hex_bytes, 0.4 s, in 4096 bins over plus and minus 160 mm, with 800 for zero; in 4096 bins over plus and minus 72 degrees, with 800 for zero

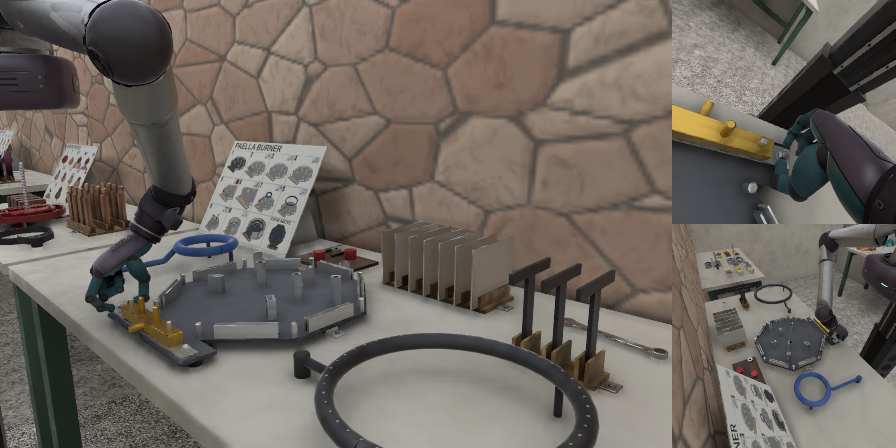R -387 347 895, 0 100 1, -88 0 -48, 11, tips 17 28 107, 18 63 109, 7 45 63, -10 42 56, -22 41 51. Base. Camera 1189, 0 22 98, 100 2 0

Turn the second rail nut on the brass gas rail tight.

81480E7F97FC8072B8E537FF81C7F68098197F58007F68758027EC8567FA7E3843800800800
